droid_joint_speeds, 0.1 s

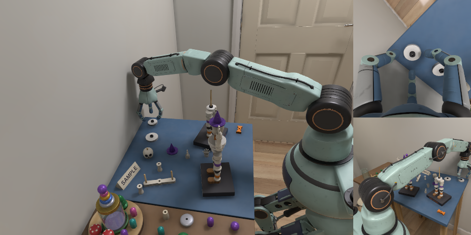R joints 16 62 34 3 75 -126, 647 -193 848, 0 0 -100, -32 95 0, 59, tips 0 -38 147, 32 19 146, -33 19 146. Torso joints 225. Base. Camera 241 736 1549, 23 -78 -59, -97 -23 -8

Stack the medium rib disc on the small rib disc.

[0.00, 0.20, -0.09, 0.00, -0.11, 0.00, 0.58, 0.000, 0.000, 0.000, 0.000, 0.000, 0.000, 0.000, 0.000, 0.000, 0.000, 0.000, 0.000, 0.00]
